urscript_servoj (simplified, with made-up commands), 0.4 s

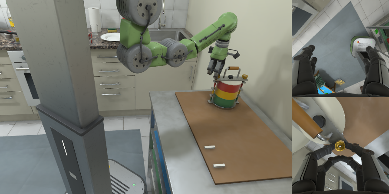R joints 26 -6 78 41 119 149 -85, 484 -395 188, 0 1 -100, -100 5 0, 19, tips 18 -18 146, 18 17 146, -18 5 142, -18 -5 142. L joints 49 -29 90 56 70 -160 111, 325 477 195, 0 0 -100, 0 -100 0, 126, tips 18 74 147, 18 -74 147, -18 -74 147, -18 74 147. Torso joints 809. Base. Camera -459 -579 629, 70 44 -56, 55 -83 3
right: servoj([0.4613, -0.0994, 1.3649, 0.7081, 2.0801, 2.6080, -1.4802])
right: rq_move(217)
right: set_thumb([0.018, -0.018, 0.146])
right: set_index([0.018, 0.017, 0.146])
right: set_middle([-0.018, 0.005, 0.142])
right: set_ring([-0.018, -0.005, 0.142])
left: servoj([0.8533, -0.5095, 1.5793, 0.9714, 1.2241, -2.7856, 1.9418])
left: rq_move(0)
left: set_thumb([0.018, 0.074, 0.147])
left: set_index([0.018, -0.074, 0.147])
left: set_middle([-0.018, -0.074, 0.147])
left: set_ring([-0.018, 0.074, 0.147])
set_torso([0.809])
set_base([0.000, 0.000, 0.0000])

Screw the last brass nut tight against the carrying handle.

right: servoj([0.4612, -0.1007, 1.3665, 0.7141, 2.0712, 2.6160, -1.4569])
right: rq_move(247)
right: set_thumb([0.018, 0.010, 0.133])
right: set_index([0.016, -0.019, 0.126])
right: set_middle([-0.018, -0.018, 0.128])
right: set_ring([-0.018, 0.018, 0.128])
left: servoj([0.8545, -0.5111, 1.5811, 0.9715, 1.2250, -2.7861, 1.9413])
set_base([0.000, 0.000, 0.0003])
